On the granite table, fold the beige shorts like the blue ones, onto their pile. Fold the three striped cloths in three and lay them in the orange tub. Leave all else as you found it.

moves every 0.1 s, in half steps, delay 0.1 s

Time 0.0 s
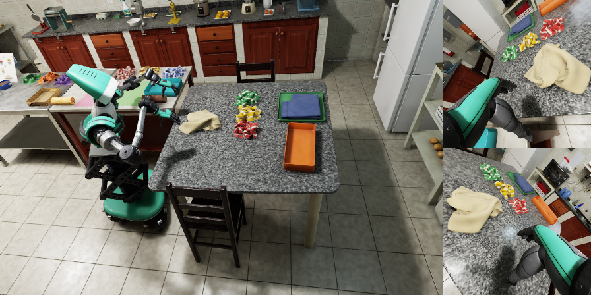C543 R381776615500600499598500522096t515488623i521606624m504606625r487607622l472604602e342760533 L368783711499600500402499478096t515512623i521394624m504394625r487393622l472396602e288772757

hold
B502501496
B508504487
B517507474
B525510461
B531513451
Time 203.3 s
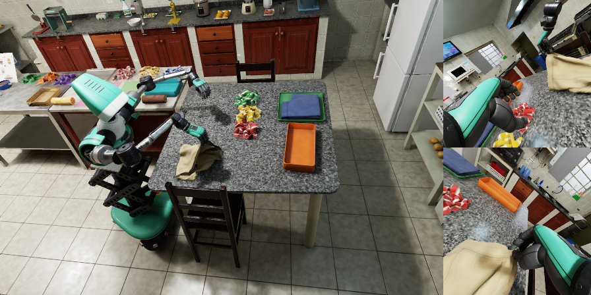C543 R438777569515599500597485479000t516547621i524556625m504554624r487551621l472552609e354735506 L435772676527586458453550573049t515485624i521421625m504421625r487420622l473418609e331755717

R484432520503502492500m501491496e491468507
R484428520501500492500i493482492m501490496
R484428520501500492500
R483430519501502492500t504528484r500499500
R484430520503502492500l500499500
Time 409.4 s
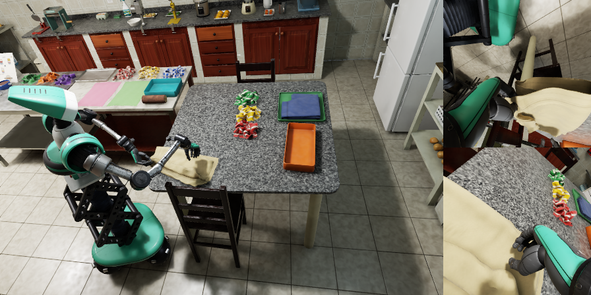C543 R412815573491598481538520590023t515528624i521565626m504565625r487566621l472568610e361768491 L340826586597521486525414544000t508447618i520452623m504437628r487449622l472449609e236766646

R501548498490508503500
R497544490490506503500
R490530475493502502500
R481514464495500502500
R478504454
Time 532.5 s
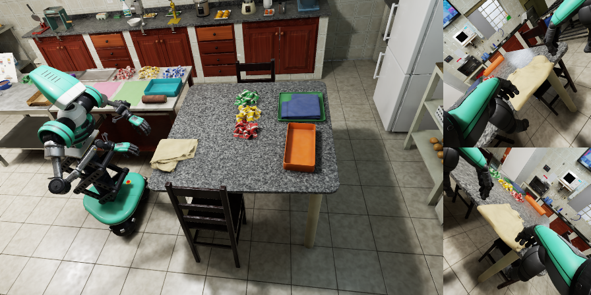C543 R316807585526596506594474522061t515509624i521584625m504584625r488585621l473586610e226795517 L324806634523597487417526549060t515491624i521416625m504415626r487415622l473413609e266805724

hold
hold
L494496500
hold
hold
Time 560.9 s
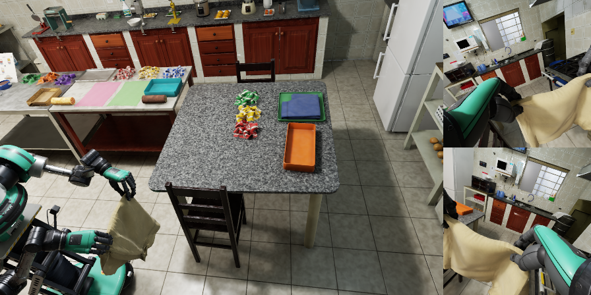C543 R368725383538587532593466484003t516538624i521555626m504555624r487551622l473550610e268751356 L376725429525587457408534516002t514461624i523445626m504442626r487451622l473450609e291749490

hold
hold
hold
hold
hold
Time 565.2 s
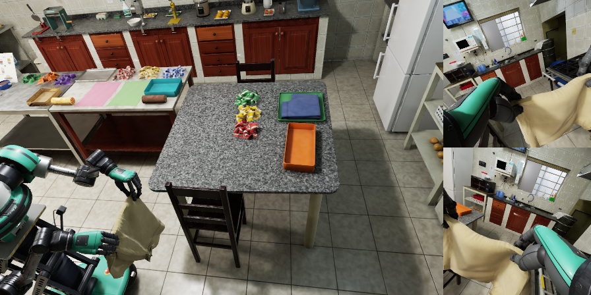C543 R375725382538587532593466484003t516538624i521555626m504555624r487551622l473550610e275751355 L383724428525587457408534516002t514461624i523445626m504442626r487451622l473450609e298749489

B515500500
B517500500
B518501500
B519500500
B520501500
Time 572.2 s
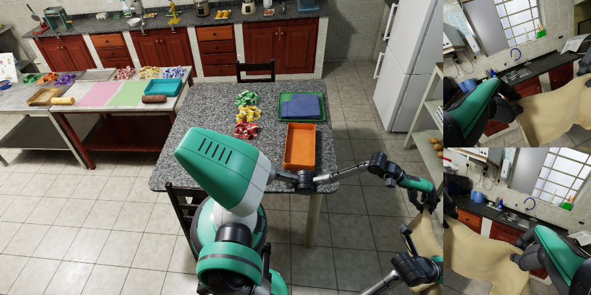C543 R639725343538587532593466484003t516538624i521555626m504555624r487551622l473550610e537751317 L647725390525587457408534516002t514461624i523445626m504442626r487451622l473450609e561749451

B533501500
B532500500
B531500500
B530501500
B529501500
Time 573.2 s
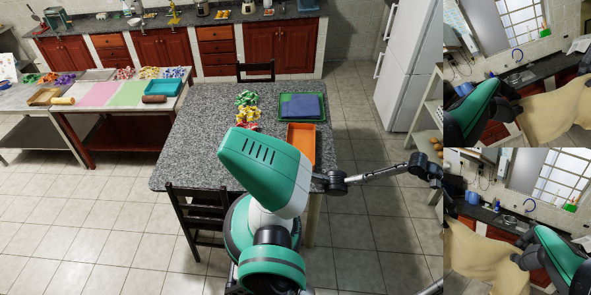C543 R669725339538587532593466484003t516538624i521555626m504555624r487551622l473550610e568751312 L677725385525587457408534516002t514461624i523445626m504442626r487451622l473450609e591749446

B522500500
B521501500
B520500500
B519501500
B518500500
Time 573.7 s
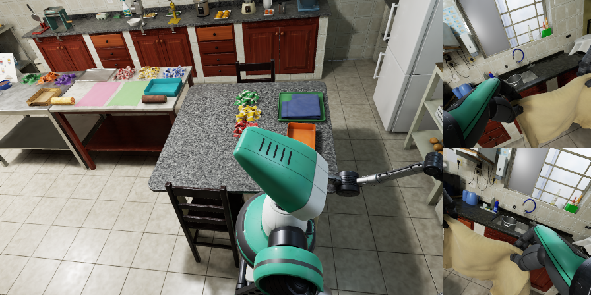C543 R680725337538587532593466484003t516538624i521555626m504555624r487551622l473550610e579751311 L688725384525587457408534516002t514461624i523445626m504442626r487451622l473450609e603749444

B517501500
B516500500
B514500500
B513500500
B512501500
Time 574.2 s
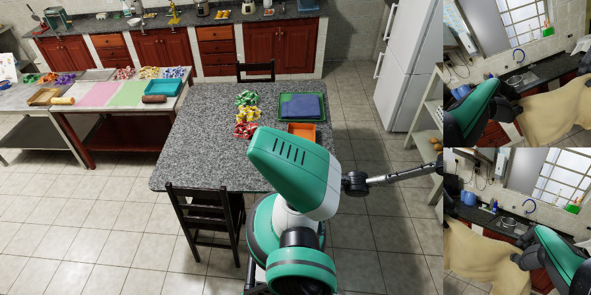C543 R688725336537587532593466484003t516538624i521555626m504555624r487551622l473550610e588751309 L696725382525587457407534516002t514461624i523445626m504442626r487451622l473450609e611749443

B511501500
B509500500
B508500500
B507500500
B506500500
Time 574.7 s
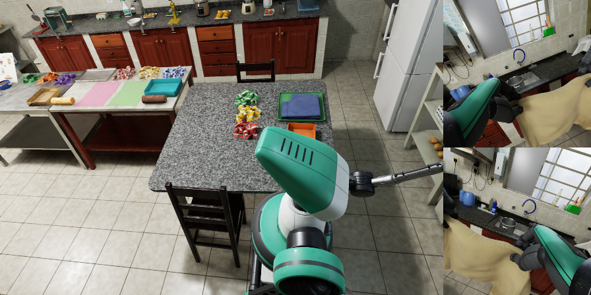C543 R693725335538587532593466484003t516538624i521555626m504555624r487551622l473550610e593751309 L701725382525587457408534516002t514461624i523445626m504442626r487451622l473450609e616749442

B504500500
B503500500
hold
B502500500
B504501500
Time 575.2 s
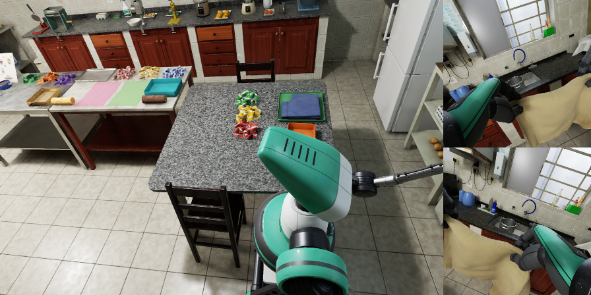C543 R695725335538587532593466484003t516538624i521555626m504555624r487551622l473550610e595751308 L703725382525587457408534516002t514461624i523445626m504442626r487451622l473450609e619749442

B509502500
B515503500
B522504500
B527505500
B531506500
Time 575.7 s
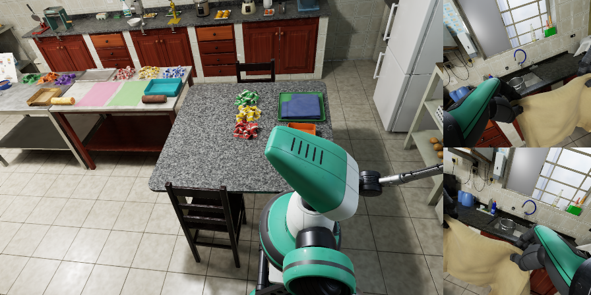C543 R701724335538587532593466484003t516538624i521555626m504555624r487551622l473550610e601751308 L710724382525587457408535516002t514461624i523445626m504442626r487451622l473450609e624749442

B533506500
B536507500
B538507501
B539508501
B539507500
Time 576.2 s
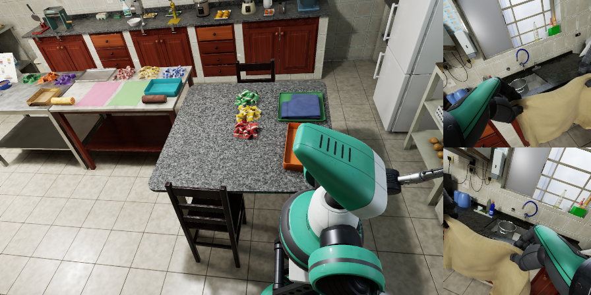C543 R720725336538587532593466484003t516538624i521555626m504555624r487551622l473550610e619751309 L728724382525587457408534516002t514461624i523445626m504442626r487451622l473450609e642749443

B538507500
B537507500
B534507500
B530506500
B525505501
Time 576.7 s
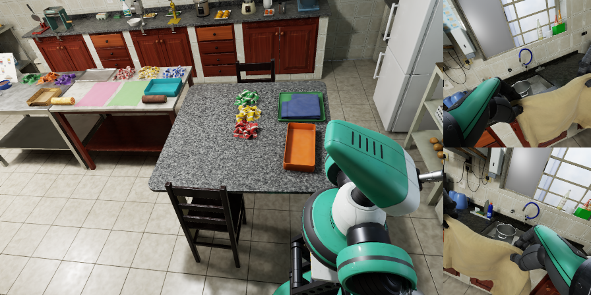C543 R740725336537587532593466484003t516538624i521555626m504555624r487551622l473550610e639751309 L748725383525587457407534516002t514461624i523445626m504442626r487451622l473450609e662749443

B520504500
L494496500 B515503500
B510501500
hold
B503499504
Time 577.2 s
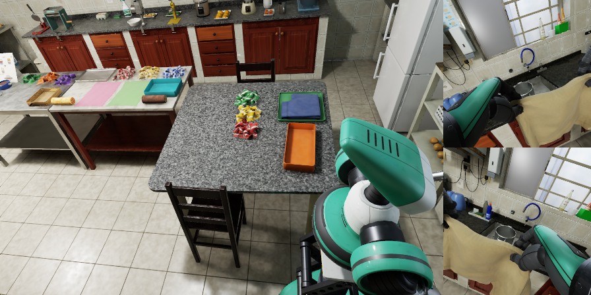C543 R749725336537587532593466484003t516538624i521555626m504555624r487551622l473550610e649751310 L757725383525587457407534516002t514461624i523445626m504442626r487451622l473450609e672749443

B505498510
B509496518
B513494526
B518493533
B522491540
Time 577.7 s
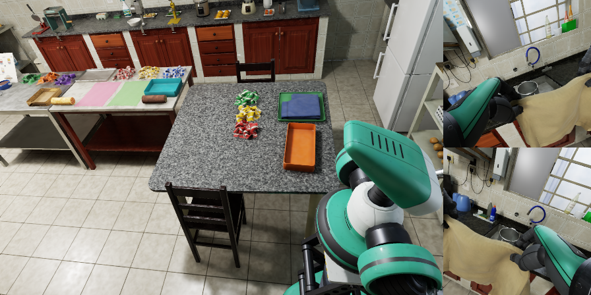C543 R755724343536587534593466490003t516538624i521555626m504555624r487551622l473550610e655751310 L760724390528587459407535511002t514461624i523445626m504442626r487451622l473450609e672749445

B525490546
B528488552
B531488557
B533487562
B535486567
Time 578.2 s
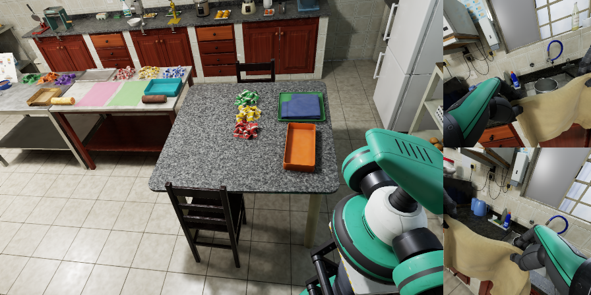C543 R774725365529587540594466507002t516538624i521555626m504555624r487551622l473550610e680751315 L770724412534587465406534494002t514461624i523445626m504442626r487451622l473450609e674749450

B538485571
B540485574
B541485577
B542484579
B543484580
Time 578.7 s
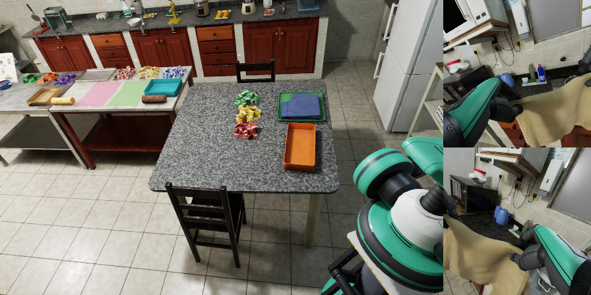C543 R793725403517587546589466531002t517538624i521555626m504555624r487551622l473550610e715751329 L777725448542587475411534470002t514461624i523445626m504442626r487451622l473450609e674749459

B543484579
B543484579
B542484578
B541484577
B540484575
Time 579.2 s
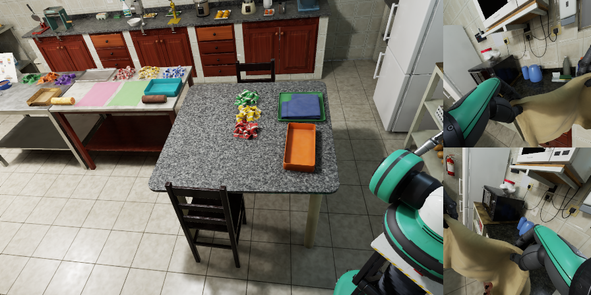C543 R802725448504587549577466555002t517538624i521556626m504555624r487551622l473550610e748751356 L774725487548587488423534446002t513460624i523445626m504442626r487451622l473450609e672749468

B539485572
B536486567
B534487563
B531488558
B528489553
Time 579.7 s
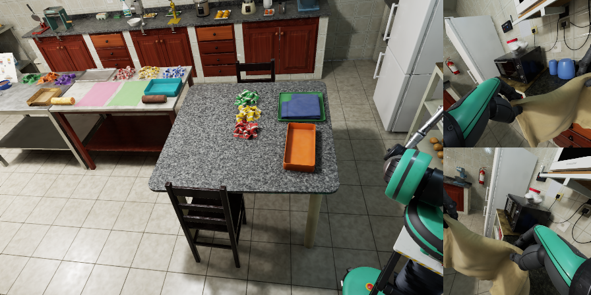C543 R800725484493587548562466570002t517538624i521556626m504555624r487551622l473550610e769751386 L764725516549587499437534430002t513460624i523445626m504442626r487451622l473450609e668749476

B525490546
B522491540
B518492534
B513493527
B510495520
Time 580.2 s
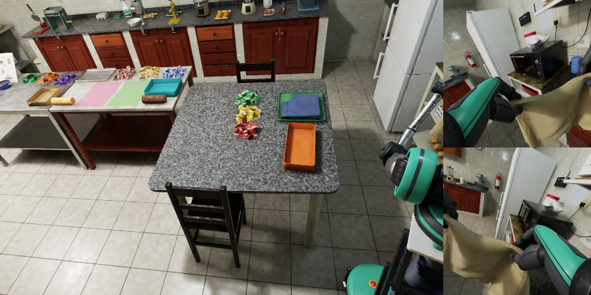C543 R793725510485587547550466580002t518538624i521556626m504555624r487551622l473550610e779751407 L753725535549587507450534421002t513460624i523445626m504442626r487451622l473450609e664749480

B506497512
hold
B502499505
B503498512
B506496522
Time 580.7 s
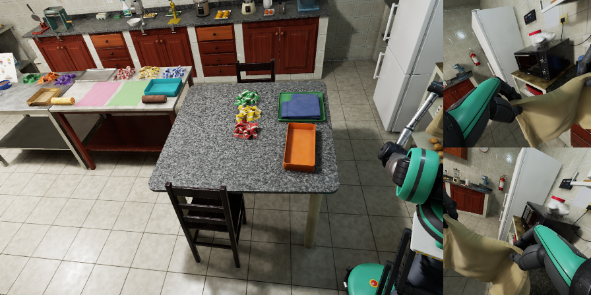C543 R789725516483587546546466582002t518538624i521556626m504555624r487551622l473550610e781751413 L748725540548587509453534418002t513460624i523445626m504442626r487451622l473450609e663749481

B508495530
B511494538
B513492546
B515491553
B516490560
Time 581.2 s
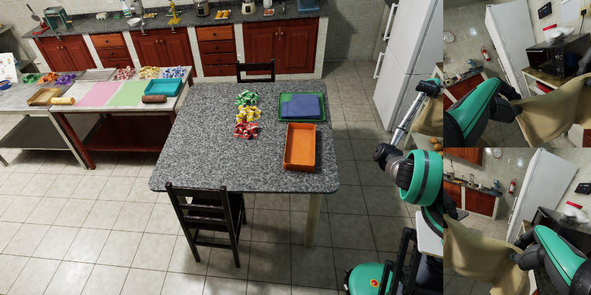C543 R777725532477587543535466587002t518538624i521556626m504555624r487551622l473550610e782751426 L733725549547587515464534413002t512460624i523445626m504441626r487451622l473450609e657749480

B518489566
B520488572
B521488577
B522488580
B523487583
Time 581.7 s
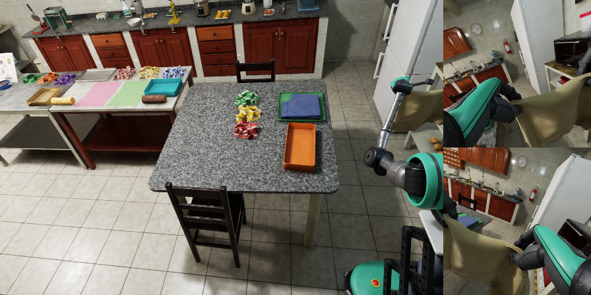C543 R748725555467587536512466593002t518539624i521556626m504555624r487551622l473550610e780751454 L702725562541587526487534407002t512460624i523445626m504441626r487451622l473450609e646749475

B524486585
B524486587
B524486587
B524486587
B524487585
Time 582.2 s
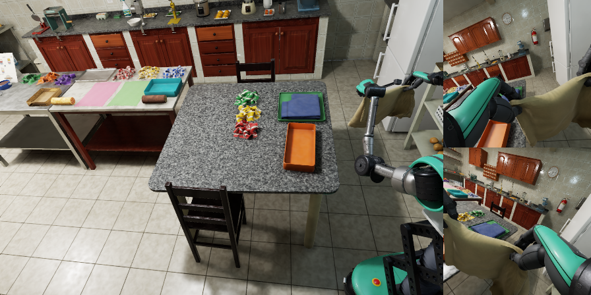C543 R706725574457587524483466593002t518539624i521556626m504555624r487550622l473550610e767751486 L660725565531587538516534407002t512460623i523445626m504441626r487450622l473450609e633749466

B523487583
B522487579
B521488575
B519489570
Lt509464480m501514494 B517489565
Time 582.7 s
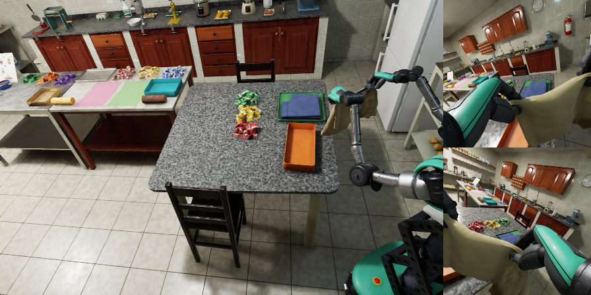C543 R664725579452587511458466584002t519539624i521556626m504554624r487550622l473550610e747750512 L621725557519587545542534416002t511460623i523445626m504441626r487450622l473450609e624749455

B516490559
B514491552
B512493544
B510494536
B508495527
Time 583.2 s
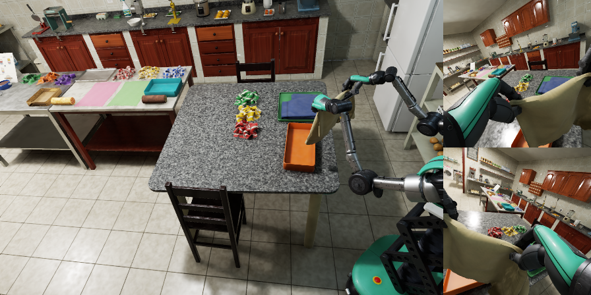C543 R635725575451587502442466574001t519539624i521556626m504554624r487550622l473550610e728751526 L598725546510587548557534425002t511460623i523446626m505441627r487450623l473450609e620749445

B505496519
B502498510
B501498506
B502493511
B505484524
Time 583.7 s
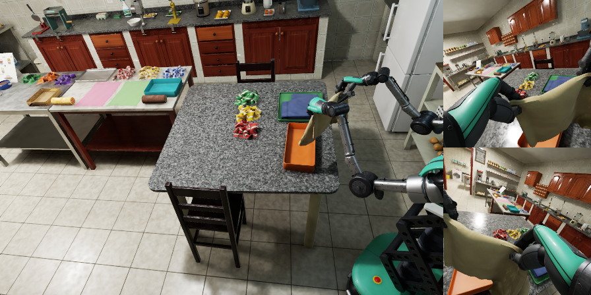C543 R628725573451587499439466571001t519539624i521556626m504554624r487550622l473550610e722751530 L592725542508587549561534429002t511460623i523446626m505441627r487450623l473450609e619749442

B508475537
B511467548
B514461558
B516456567
B518452573
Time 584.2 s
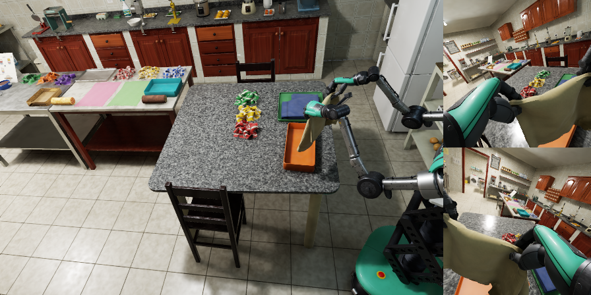C543 R615725572452587492428466560001t519539624i521556626m504554624r487550622l473550610e716751543 L585725535500587549572534439002t511460623i523446626m505441627r487450623l473450609e626749441

B519448578
B519447581
B519447581
B519448579
B518450575
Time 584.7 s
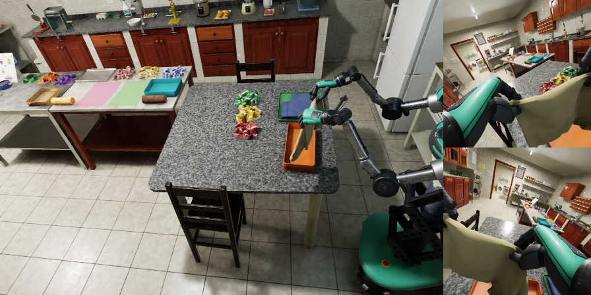C543 R593725564456587478414466538001t519539624i521556626m504554624r487550622l473550610e698751564 L574725521486587547586534462002t510460623i523446626m505441627r487450623l473450609e640749441

B516455569
B514460560
B512467550
B509474539
B506482528
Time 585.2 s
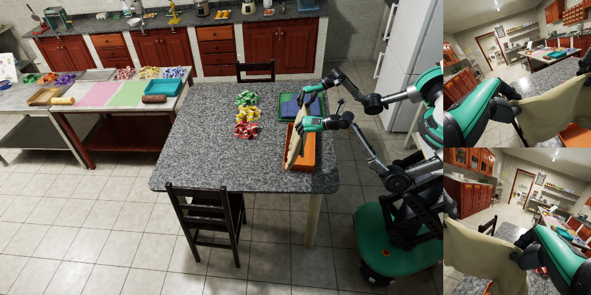C543 R578725555461587470408466519001t519539624i521556626m504554624r487550622l473550610e679751578 L569725509477587543592534480001t510460623i523446626m505441627r487450623l473450609e651749445

B503490515
B500496504
B499495499
B499489500
B500483501
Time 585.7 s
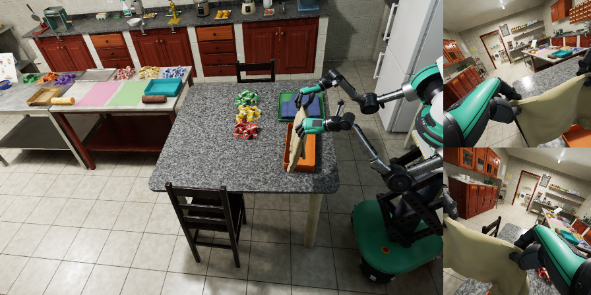C543 R575725552463587468407466514001t519539624i521556626m504554624r487550622l473550610e674751581 L568725506475587542593534485001t510460623i523446626m505441627r487450623l473450609e653749447

B499477500
B499471500
B498466500
B498462501
B498458500
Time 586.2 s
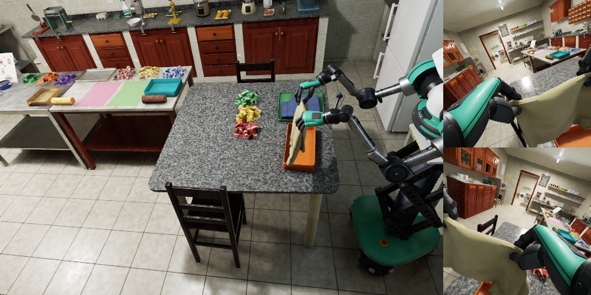C543 R578725567463587468407466514001t519539624i521556626m504554624r487550622l473550610e677751593 L571725520475587542593534485001t510460623i523446626m505441627r487450623l473450609e656749459

B498453501
B498449500
B497445501
B497442500
B497440501
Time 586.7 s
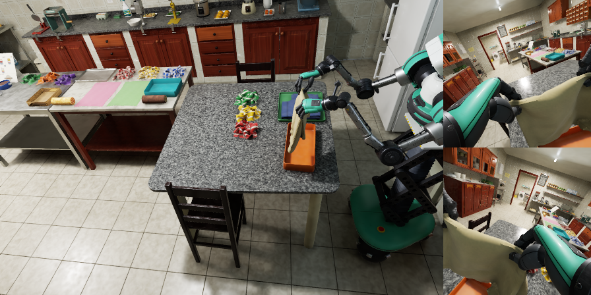C543 R583725592463587468407466514001t519539624i521556626m504554624r487550622l473550610e681751618 L575725545475587542593534485001t510460623i523446626m505441627r487450623l473450609e661749483

B497438501
B497436501
B497435501
B497434501
B497434501
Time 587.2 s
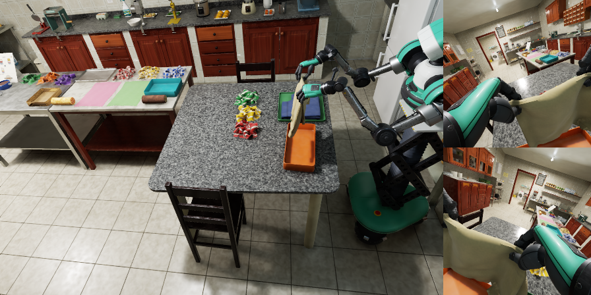C543 R589725623463587468407466514001t519539624i521556626m504554624r487550622l473550610e687751649 L582725577474587542593534486001t510460623i523446626m505441627r487450623l473450609e667749515

B497434500
B497436500
B497437501
B497439501
B497441501
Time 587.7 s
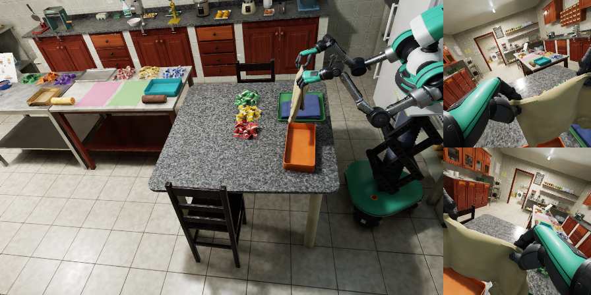C543 R595725656463587467407466514001t519539624i521556626m504554624r487550622l473550610e694751682 L588725609474587542593534486001t510460623i523446626m505441627r487450623l473450609e674749548

B497444500
B498447501
B498450500
B498455501
B498459500
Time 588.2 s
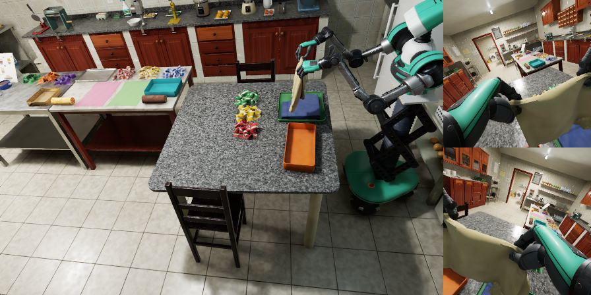C543 R600725684463587467407466513001t519539624i521556626m504554624r487550622l473550610e699751710 L594725637474587542593534486001t510460623i523446626m505441627r487450623l473450609e679749576

B498464501
B498469500
B499475500
B499480500
B499486500
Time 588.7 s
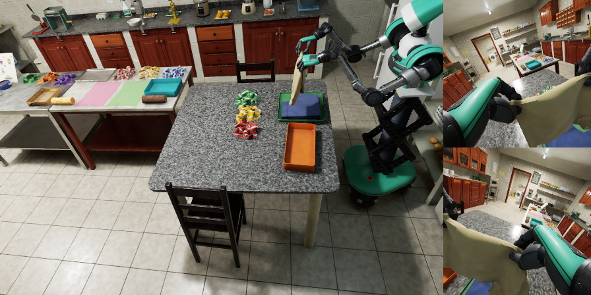C543 R604725700463587467407466513001t519539624i521556626m504554624r487550622l473550610e702751728 L597725653474587542593534486001t510460623i523446626m505441627r487450623l473450609e683749593

B500492500
hold
hold
hold
hold
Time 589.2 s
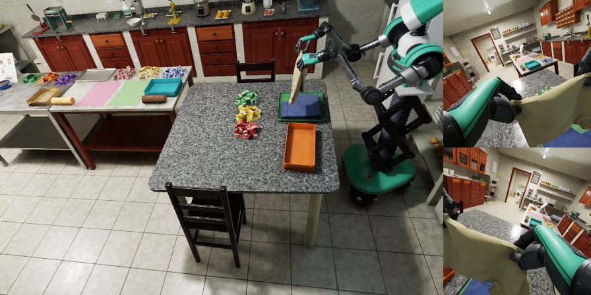C543 R604725702463587467407466513001t519539624i521556626m504554624r487550622l473550610e703751732 L597725655474587542593534486001t510460623i523446626m505441627r487450623l473450609e683749597

hold
hold
hold
hold
hold
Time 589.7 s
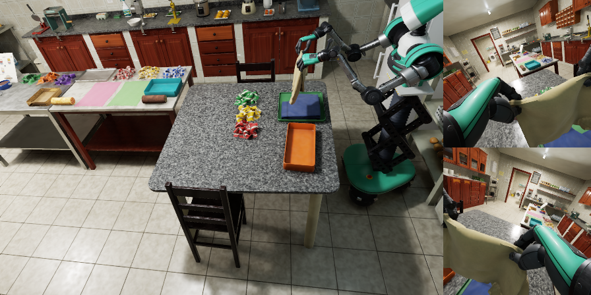C543 R604725702463587467407466513001t519539624i521556626m504554624r487550622l473550610e703751732 L597725655474587542593534486001t510460623i523446626m505441627r487450623l473450609e683749597

hold
hold
hold
hold
hold
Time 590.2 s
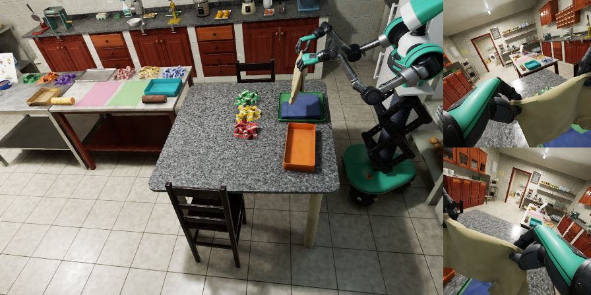C543 R604725702463587467407466513001t519539624i521556626m504554624r487550622l473550610e703751732 L597725655474587542593534486001t510460623i523446626m505441627r487450623l473450609e683749597

hold
hold
hold
hold
hold
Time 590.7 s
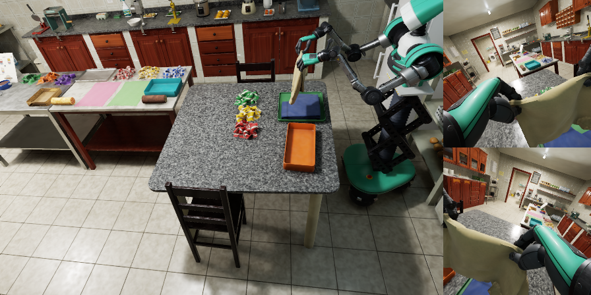C543 R604725702463587467407466513001t519539624i521556626m504554624r487550622l473550610e703751732 L597725655474587542593534486001t510460623i523446626m505441627r487450623l473450609e683749597

hold
hold
hold
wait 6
R500500500 L500500500
R500510500e498512499 L500510500e499512502
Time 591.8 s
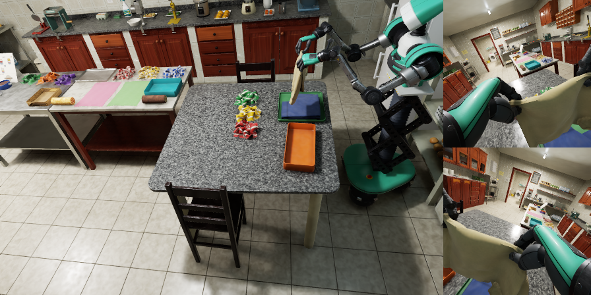C543 R604725702463587467407466513001t519539624i521556626m504554624r487550622l473550610e703751732 L597725655474587542593534486001t510460623i523446626m505441627r487450623l473450609e683749597

R500528500e496530499 L500526500e497530503
R500544500e494548498 L500544500e496548505
R498554499e494556498 L498554499e496556505
R500554500e496556499 L498556499501500498500e497558503
R500546500e494552500 L502548501e493552502
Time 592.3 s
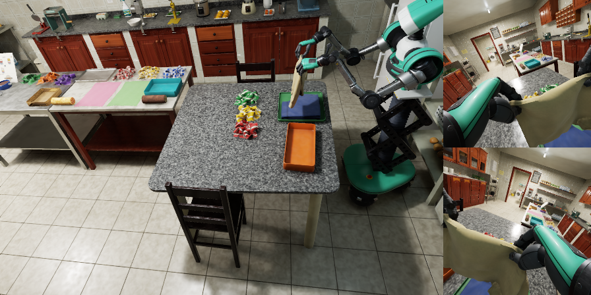C543 R603734702464587467407466513001t519539624i521556626m504554624r487550622l473550610e702759731 L597733655474587542593534486001t510460623i523446626m505441627r487450623l473450609e683758598

R502540501500500500500e491548501 L502542501e493550502
R502538501e489548500 L502538501e490548503
R502540501e489550500 L502538501e490550503
R500540500e489550500 L502538501e489550502
R503540499e489550500 L501540498e490552503
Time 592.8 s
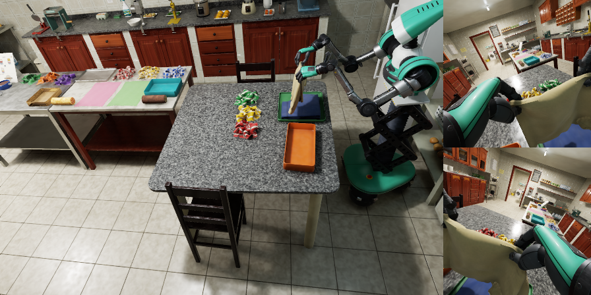C543 R603746702464587468407466513001t519539624i521556626m504554624r487550622l473550610e701773731 L597746655475587542593534486001t510460623i523446626m505441627r487450623l473450609e681772598

R503534499e487548502 L503536499e489550502
R504524499e482544502 L503526499499500502500e483544505
Re485528501 L504510499e486528504
R503498499 L504496499e492508504
hold
